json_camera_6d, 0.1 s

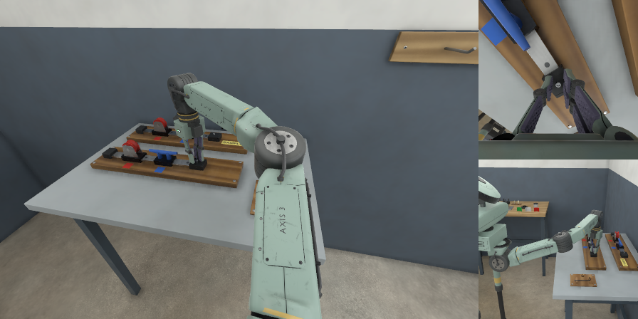R -160 -10 710, 1 81 58, 69 -42 59, 19. Base. Camera 467, 0 -81 -58
{"arm": {"position": [-0.160, -0.010, 0.710], "rotation": [-0.726, -0.396, 0.563, 0.688, -0.424, 0.589], "gripper": 0.019}, "base": [0.000, 0.000, 0.000]}

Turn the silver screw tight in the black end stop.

{"arm": {"position": [-0.161, -0.008, 0.707], "rotation": [-0.974, -0.127, 0.186, 0.225, -0.568, 0.792], "gripper": 0.019}, "base": [0.000, 0.000, 0.000]}
